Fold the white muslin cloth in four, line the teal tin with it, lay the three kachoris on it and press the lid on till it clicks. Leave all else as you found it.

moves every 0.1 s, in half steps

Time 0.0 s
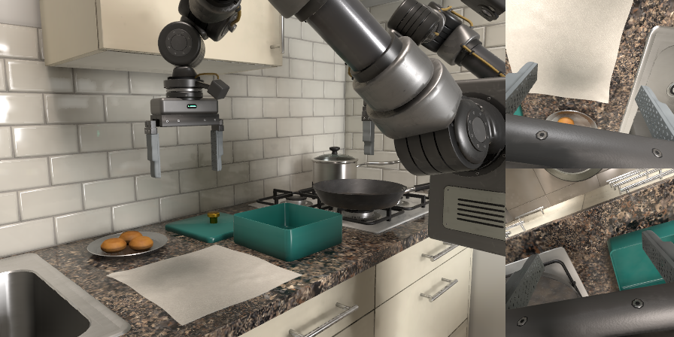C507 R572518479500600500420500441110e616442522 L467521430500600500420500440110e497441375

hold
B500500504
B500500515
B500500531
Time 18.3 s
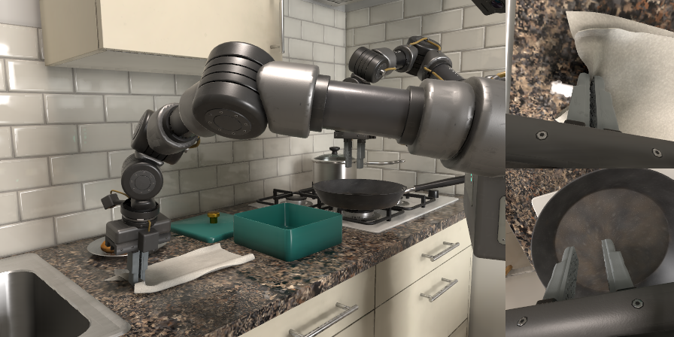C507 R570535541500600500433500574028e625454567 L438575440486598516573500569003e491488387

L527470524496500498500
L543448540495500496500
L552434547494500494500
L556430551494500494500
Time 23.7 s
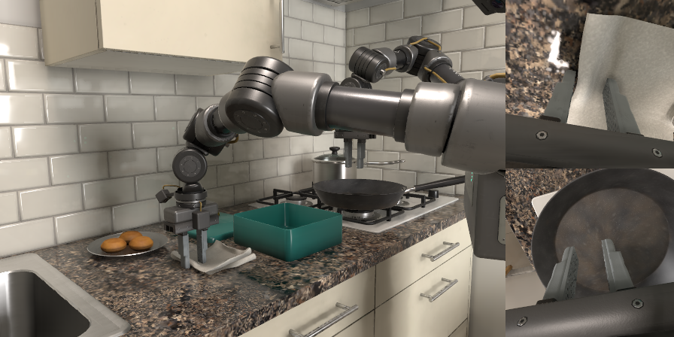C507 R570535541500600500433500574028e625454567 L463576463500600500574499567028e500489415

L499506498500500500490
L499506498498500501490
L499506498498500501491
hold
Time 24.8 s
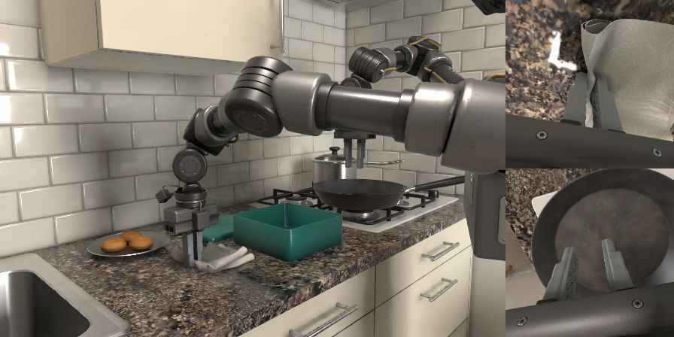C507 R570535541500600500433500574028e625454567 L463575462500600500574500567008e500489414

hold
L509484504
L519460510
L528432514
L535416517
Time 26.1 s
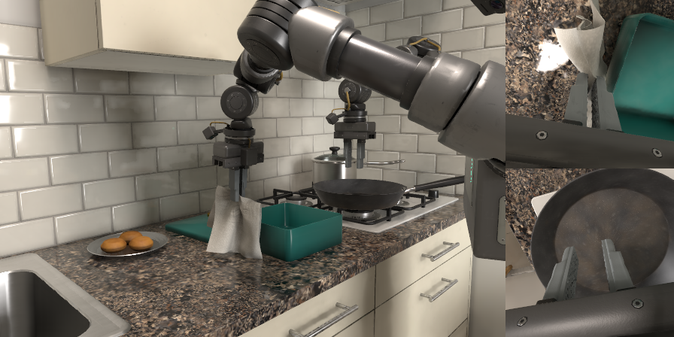C507 R570535541500600500433500574028e625454567 L489542477493599512575497566007e507462408

L566490536521502509500
L551494529515502506500
L529496515508502502500
hold
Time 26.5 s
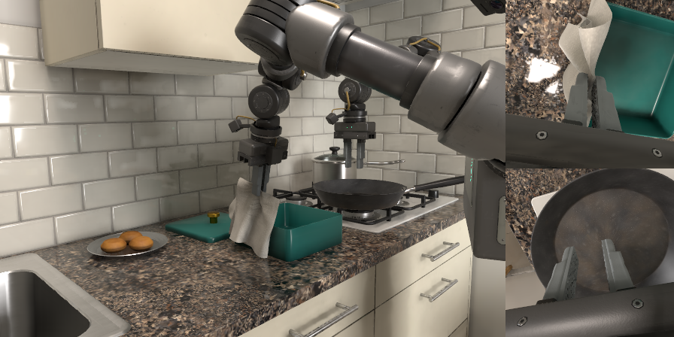C507 R570535541500600500433500574028e625454567 L500541482488597523576494564007e506462406

hold
hold
L500500500
hold
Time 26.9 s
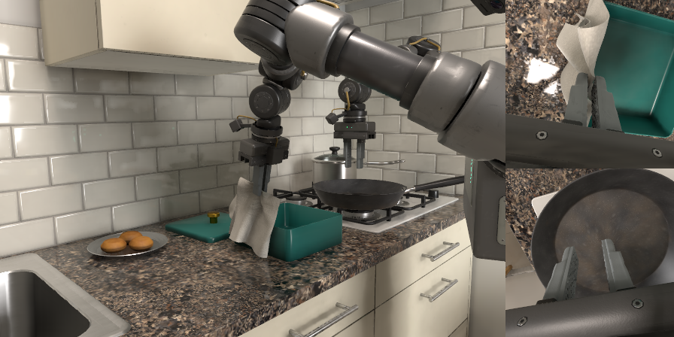C507 R570535541500600500433500574028e625454567 L500541482489597523576494564007e506462406

hold
L500500500
hold
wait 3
L517504513
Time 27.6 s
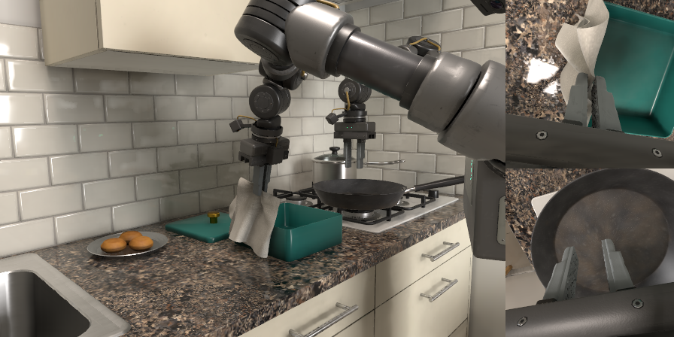C507 R570535541500600500433500574028e625454567 L500541482489597523576494564007e506462406

L535510529
L549520541
L554530547
L552540544
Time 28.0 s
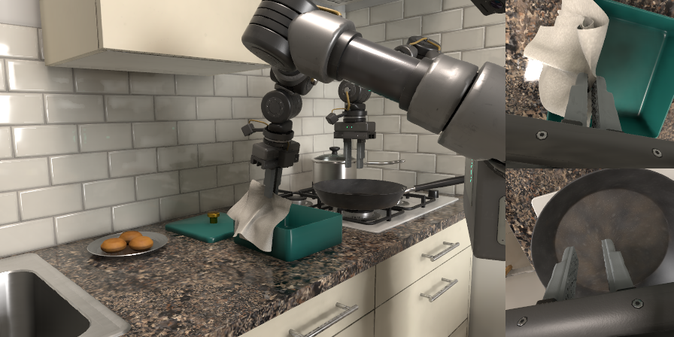C507 R570535541500600500433500574028e625454567 L508545490489597523576494564007e509464414

L544548537
L536554530
L531560526
L531560526e513534539
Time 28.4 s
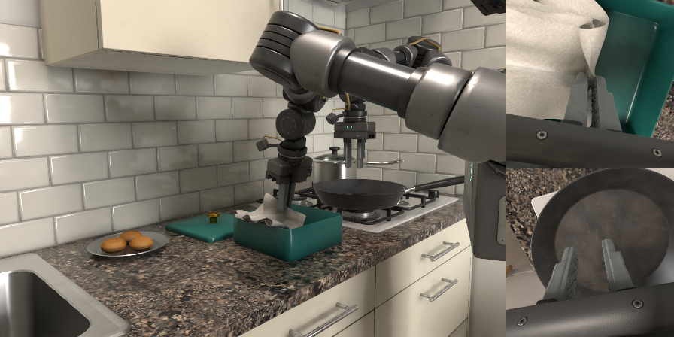C507 R570535541500600500433500574028e625454567 L516555496489597523576494564007e511471423

L533558525
L531554526
L530550524
L526544522500498500500
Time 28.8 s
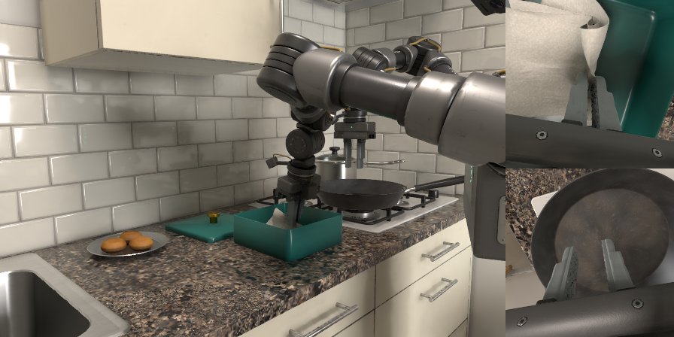C507 R570535541500600500433500574028e625454567 L522566502489597523576494564007e514478430

L522536518500498500525
L513522511
hold
hold
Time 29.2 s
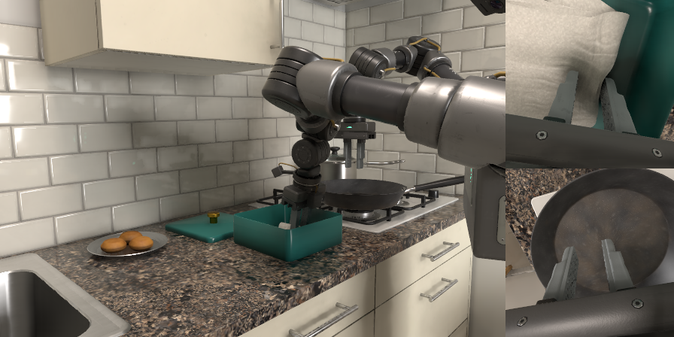C507 R570535541500600500433500574028e625454567 L525571504488597523576494565032e516481434

hold
hold
hold
L500478500
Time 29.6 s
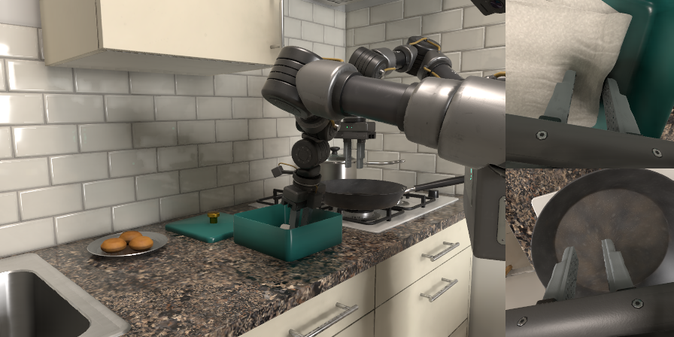C507 R570535541500600500433500574028e625454567 L525571504489597523576494565032e516481434

L500452500
L499424498
L491412496500500500513
L462424494500496500500
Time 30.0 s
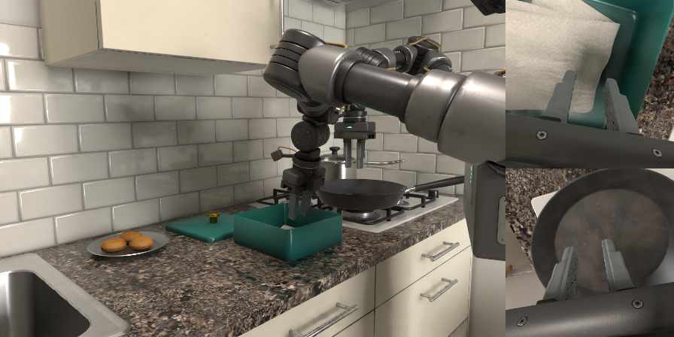C507 R570535541500600500433500574028e625454567 L525558504489597523576493565032e517473431

L427452489498490501526
L402478484498488501500
L393492482498486501519
L393496482498486501500
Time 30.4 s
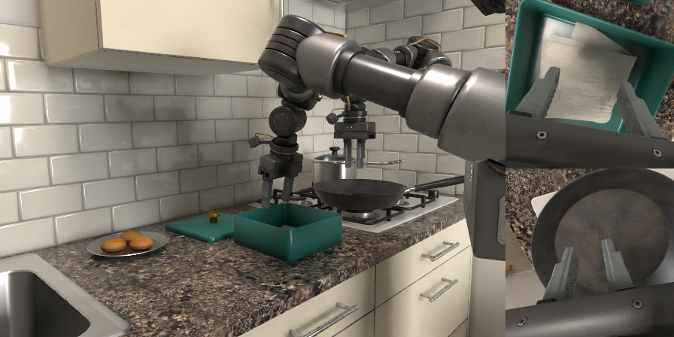C507 R570535541500600500433500574028e625454567 L508552501486597521571494570069e514470426

L403496484498488501506
L423496486499490503500
L446496489499492503500
L472498495
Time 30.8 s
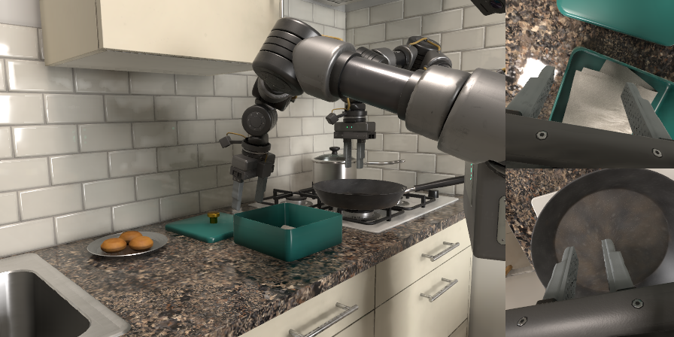C507 R570535541500600500433500574028e625454567 L492551498484597519566496575075e512472425

hold
hold
hold
hold
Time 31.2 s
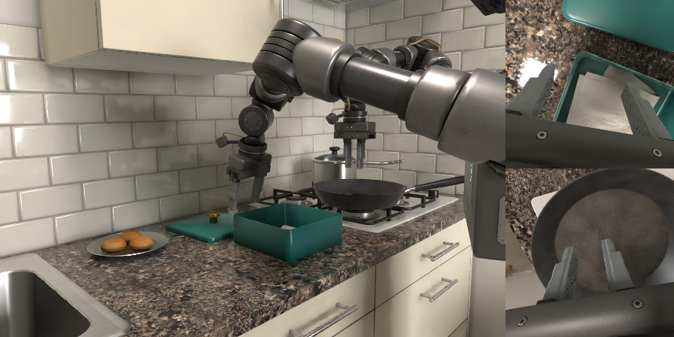C507 R570535541500600500433500574028e625454567 L491551498484597519565496576075e512472425

hold
L498500497 B500500499
R503500501 B500500497
R505500502500502500500 L497498495 B500500495
R508500502 L499498494500498500500 B500500492
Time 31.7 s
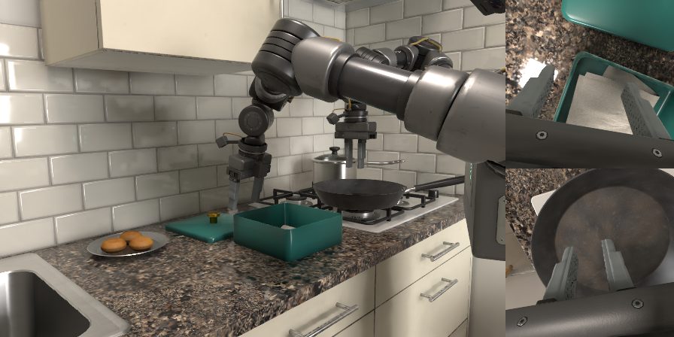C507 R571535542500600500434500575028e627454567 L491551499484597519566496575075e512472425

R509500504500502500500 L497500490 B500500491
R509500504 L493500488500496500500 B500500489
R509498504500502500500 L489500481e493492488 B500500487
R508498502 L487500477500496500500 B500500485
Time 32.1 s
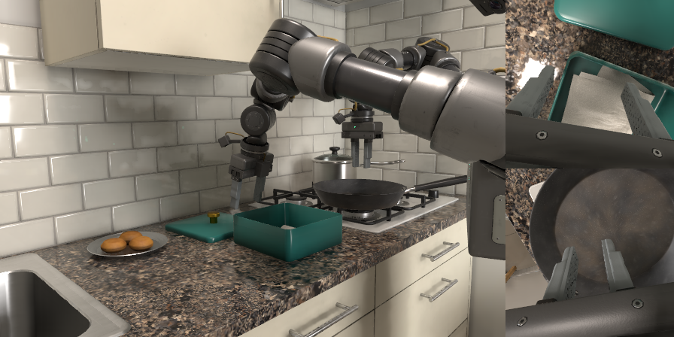C507 R577535544500600500437500578028e633455567 L492551501484597519566496575075e511471427

R508500502500502500500 L486500476500494500500 B500500484
R508500502 L484498472500494500500 B500500482
R506500503502502499500 L482498469500494500500 B500500481
R505500502 L480500465500492500500 B500500480
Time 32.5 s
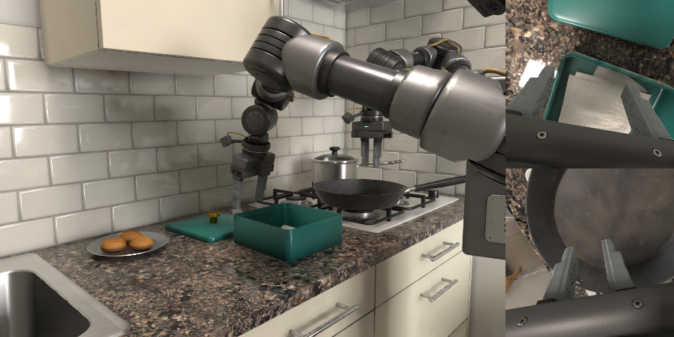C507 R585535547500600500443500582028e642455567 L493551502484597520568496574075e508470428

R505500502500502500500 L478500462500492500500 B500500479
R505500502 L476500458499492498500 B500500477
R505500502500502500500 L476498458500492500500 B500500476
R504498500 L474500457500490500500 B500500477
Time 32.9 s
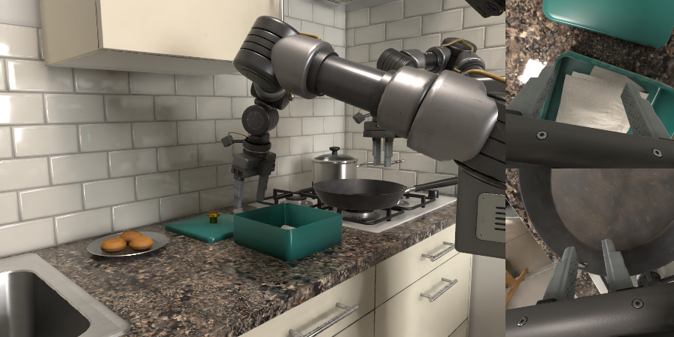C507 R594535550500600500449500586028e653456566 L494551504485597520568496573075e504470430

R502498499 L472500454500490500500 B500500477
L471500452500490500500 B500500476
R502500499 L472500451500490500500 B500500476
L472500451500490500500 B500500476
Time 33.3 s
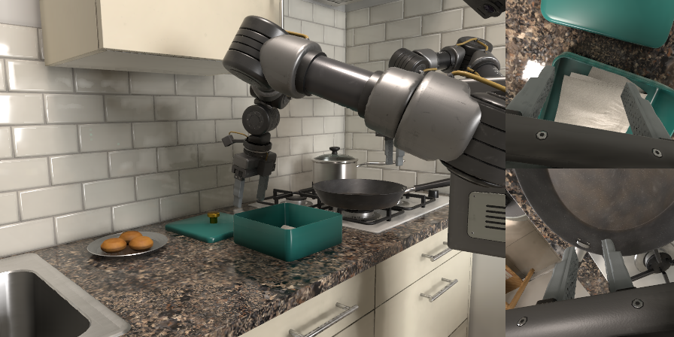C507 R604535552500600500456500590028e664455564 L494551504485597520568496573075e499469431

L472500451500490500500 B500500476
L472500454500490500500 B500500477
R497500499 L471500452497490499500e481492462 B500500478
R495500498 L471500452497490499500e483488461 B500500479
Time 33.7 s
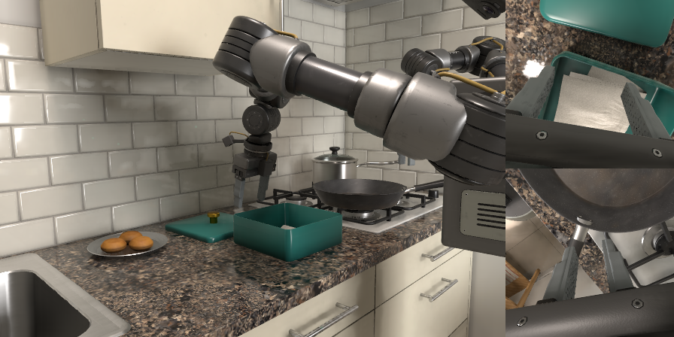C507 R613535553500600500462500593028e674456561 L494551504485597520569496573075e495469432

L473500456500490500500e480494461 B500500479
R497498499 L476500458500490500500 B500500480
R496498500500498500500 L476500458500490500500 B500500482
R493500499 L477498460500492500500 B500500484
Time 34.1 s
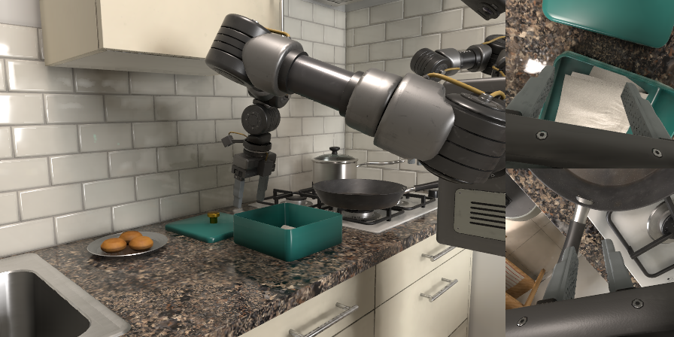C507 R621535554500600500467500594028e681455557 L494551503485597520568496573075e491468432

R493500499 L476500461500492500500 B500500485
R493500499 L480500465500492500500 B500500487
R493500499500498500500 L482500469500494500500 B500500489
R493500499 L484500472500494500500 B500500491
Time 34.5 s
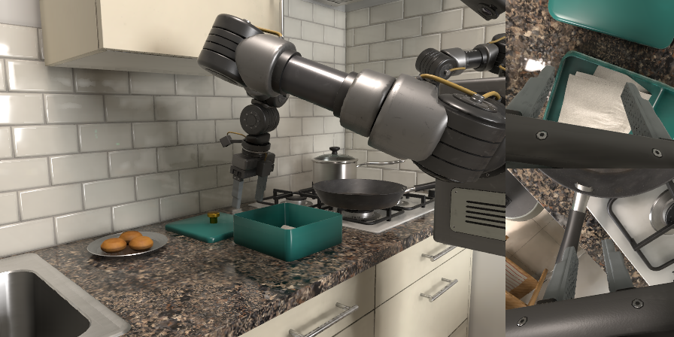C507 R624535554500600500470500595028e685455555 L493551502485597520567496574075e488468431

R493500499500498500500 L484500477 B500500492
R493500499500498500500 L486500480500496500500 B500500494
R490500499 L491500484
R490500499500498500500 L493500488500496500500 B500500499
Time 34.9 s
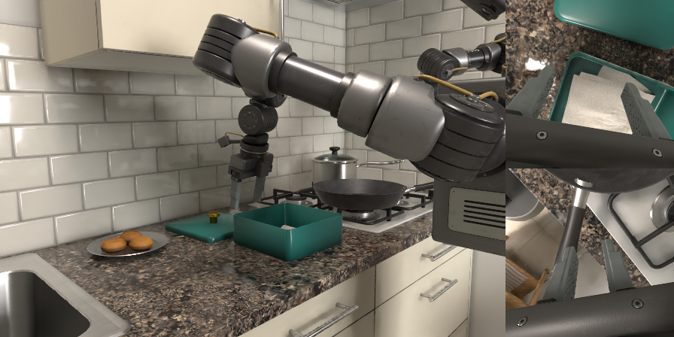C507 R625535554500600500471500596028e686455555 L492551500484597520566496575075e486468430

R490500499500498500500 L494500490
R493500499500498500500 L495500491
R496498500
hold
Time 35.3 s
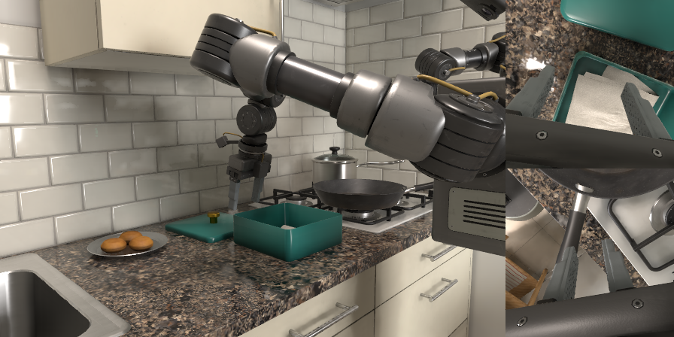C507 R624535554500600500470500595028e684454555 L491551498484597519565496575075e486468429

hold
R500500500 L499498498
hold
hold
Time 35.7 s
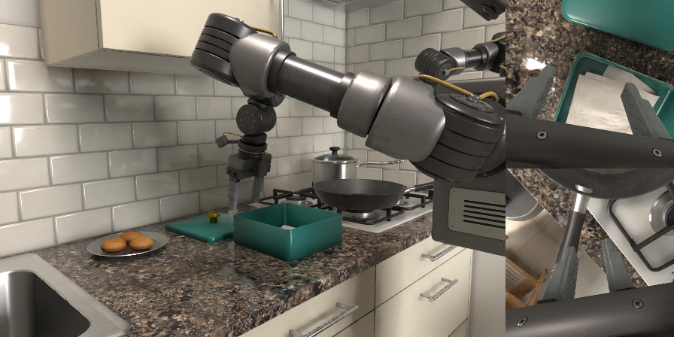C507 R624535554500600500470500595028e684454555 L490551498484597519565496575075e486468428

hold
L478502498501506502500
L455504498502510503500
L426508496505516504500
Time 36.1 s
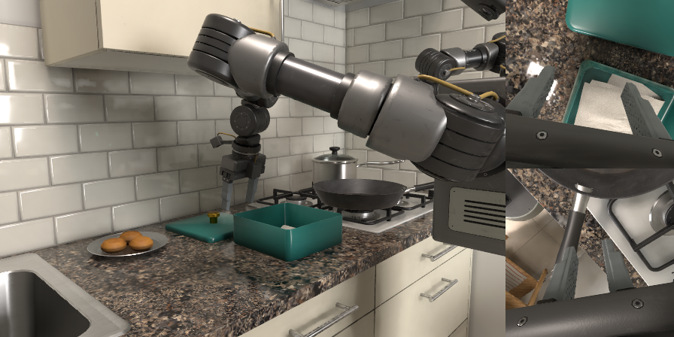C507 R624535554500600500470500595028e684454555 L485551498484596521569496572075e484469426

L409512494506522503500
L397512492507526505500
L395512493506526506500
L393512494506526506500
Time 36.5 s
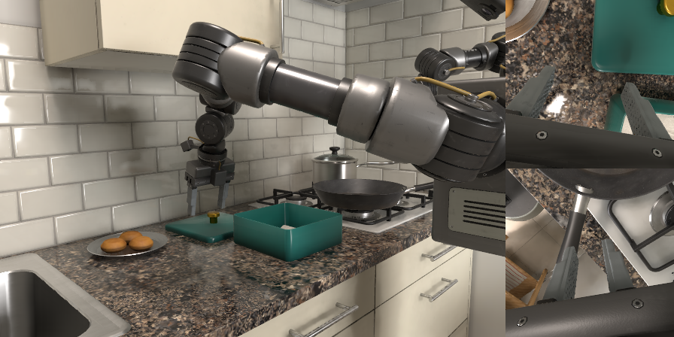C507 R623535554500600500470500595028e684454555 L465554497485595527580495559075e480474419

L394512496506526506500
L393512494507526508500e489518485
L393512494507526508500e494516497
L393510494507526508500
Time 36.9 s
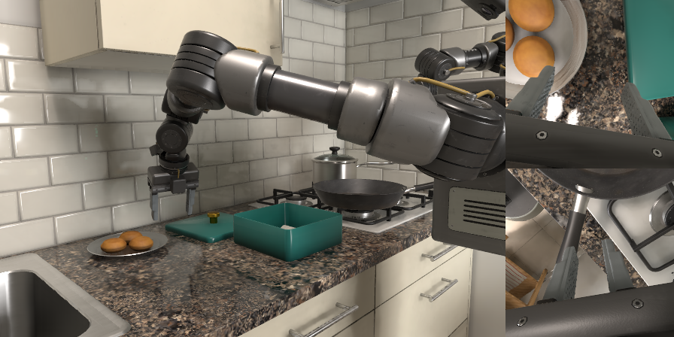C507 R624535554500600500470500595028e684454555 L443556495487593534590497544075e478478416

L396510495507526508500
L400510494507524508500e497542527
L407510495506522506500e502546540
L426510496505518504500e507538544
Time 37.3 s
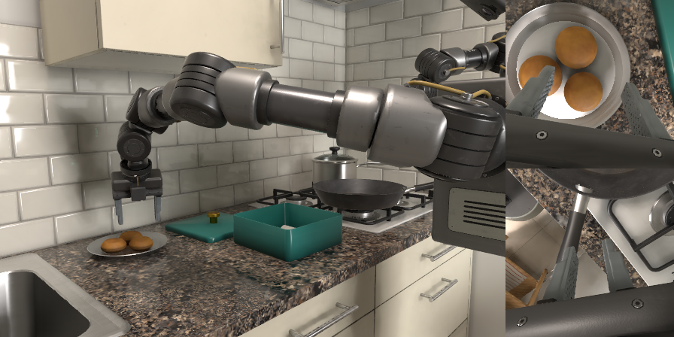C507 R624535554500600500470500595028e684454555 L424559494489591539596499528075e477485421

L449504499505512504500
L474502499502506503500
L490500499
hold
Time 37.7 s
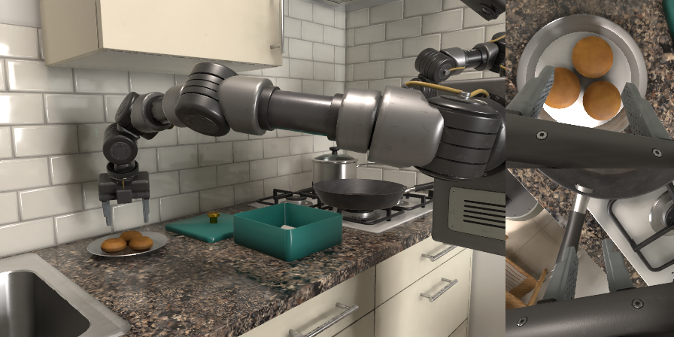C507 R624535554500600500470500595028e684454555 L419559494490591541597500524075e479489427

hold
hold
L496514518
L493530536
L492546546
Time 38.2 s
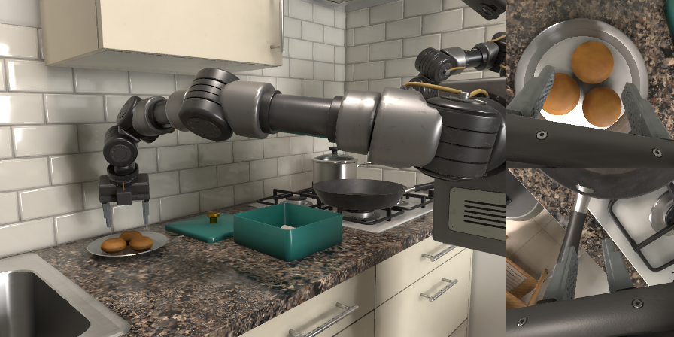C507 R624535553500600500470500595028e684454555 L419562497490591541597500524075e480492432

L491552542500500500497
L496550525
L498542508
L497526499501500502497
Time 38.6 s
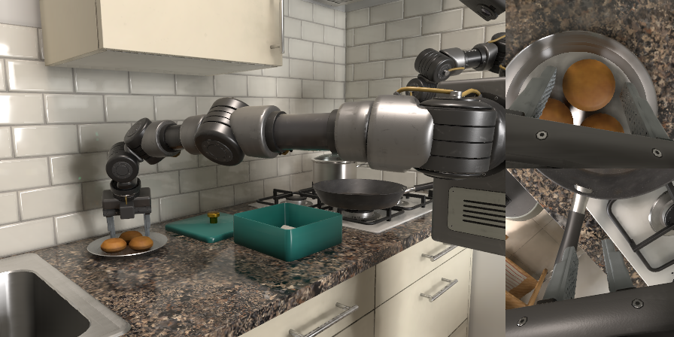C507 R624535554500600500470500595028e684454555 L418571503490591541597500524072e485504442

L499512498
L500504500500500500497
hold
L501500502500500500497
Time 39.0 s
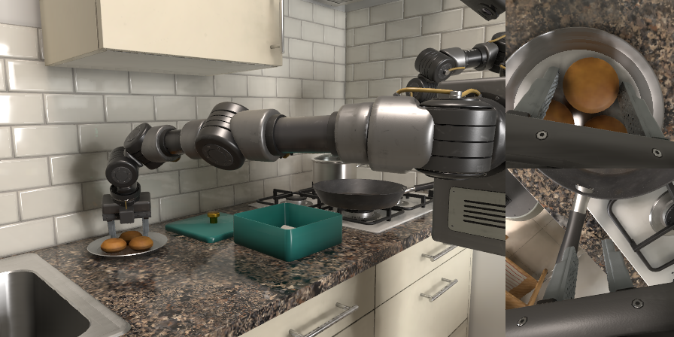C507 R624535554500600500470500595028e684454555 L417573503490591541597500524066e485505442

hold
L499498498500500500497
hold
L500500500500500500497
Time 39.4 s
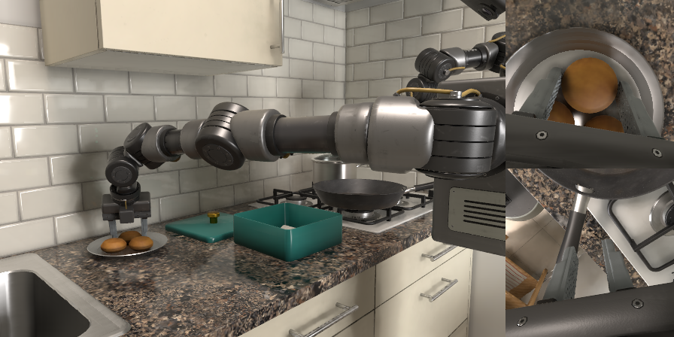C507 R624535554500600500470500595028e684454555 L417573502490591541597500524060e485505442

hold
hold
L502476496500500500497
L507452492
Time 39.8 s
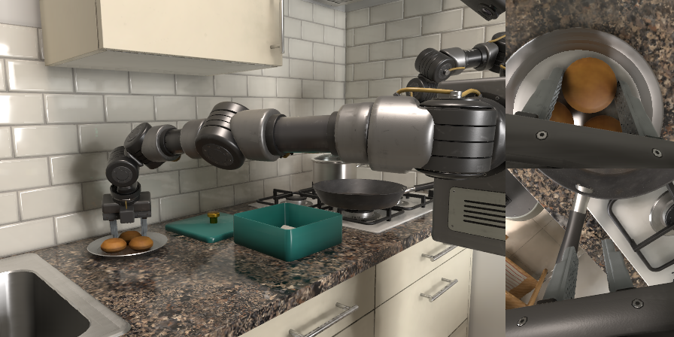C507 R624535554500600500470500595028e684454555 L418572502490591541597500524057e484504442

L527436487502496499500
L556438482
L581444481500498500500
L596458478500496500500
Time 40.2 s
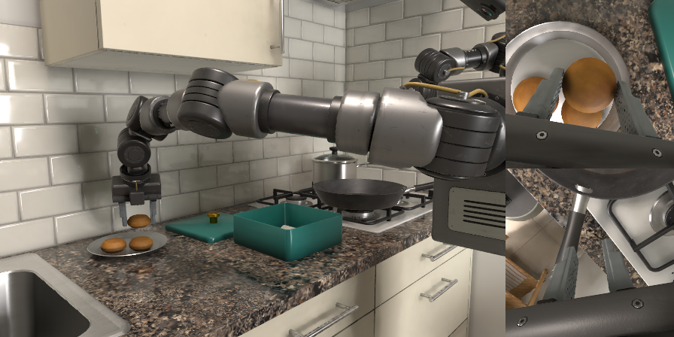C507 R624535554500600500470500595028e684454555 L427560500489590541597500526056e478489425

L607472478499494498500
L613476480499494498500
L615476481499494498500
L617476480499494498500
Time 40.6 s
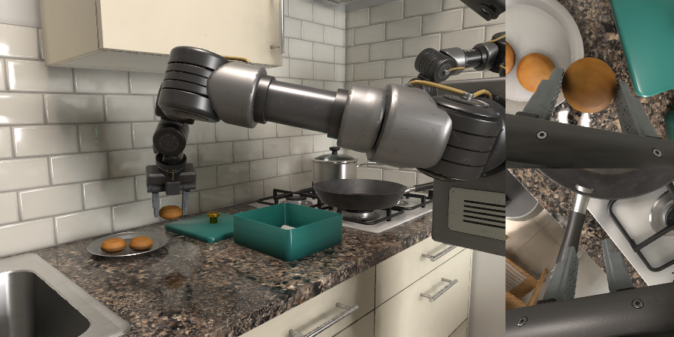C507 R624535554500600500470500595028e684454555 L448555496487590541595501530056e475483409

L618480481499494498500
L619484488499494498500
L620490492499494498500
L621492498499494498500
